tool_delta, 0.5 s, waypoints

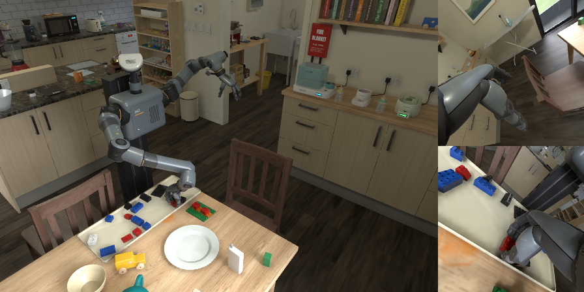R -240 1081 1193, 0 100 1, -77 -1 64, 41, tips 17 18 123, 26 75 125, 6 75 125, -13 40 67. L 60 674 1667, 1 100 0, -91 1 42, 96, tips 17 13 122, 29 -106 123, 6 -107 125, -18 -107 121. Base. Camera 1106, 0 52 85, 100 0 0

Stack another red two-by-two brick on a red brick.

R500500501500500500485t500505500i499491500m500490500r500500500 L500500500 B500500500
